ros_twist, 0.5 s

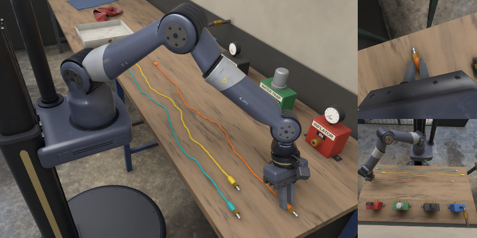R 442 -529 16, 0 -35 -94, -100 -1 0, 13. Base. Camera -47 -833 673, 36 70 -61, 90 -45 2

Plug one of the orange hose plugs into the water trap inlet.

twist: {linear: {x: 0.049, y: 0.133, z: 0.097}, angular: {x: 0.00, y: 0.00, z: 0.57}}
gripper: {position: 0.000}
cmd_vel: {linear: {x: 0.000, y: 0.000}, angular: {z: 0.000}}
